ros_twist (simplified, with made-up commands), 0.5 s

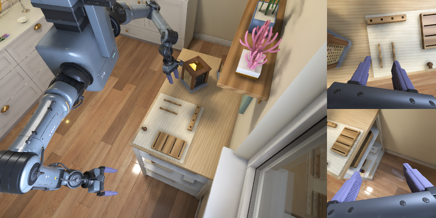R 212 -456 1062, 58 24 -78, 37 -93 -1, 94. L 366 237 1066, 29 -17 -94, -47 -88 1, 48. Base. Camera 507 -608 2045, -13 52 -84, 97 23 -2

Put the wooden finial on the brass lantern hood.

right_twist: {linear: {x: 0.000, y: 0.000, z: 0.000}, angular: {x: 0.00, y: 0.00, z: 0.00}}
right_gripper: {position: 0.094}
left_twist: {linear: {x: -0.087, y: -0.171, z: -0.026}, angular: {x: 0.13, y: 0.27, z: 0.21}}
left_gripper: {position: 0.048}
cmd_vel: {linear: {x: 0.000, y: 0.000}, angular: {z: 0.000}}
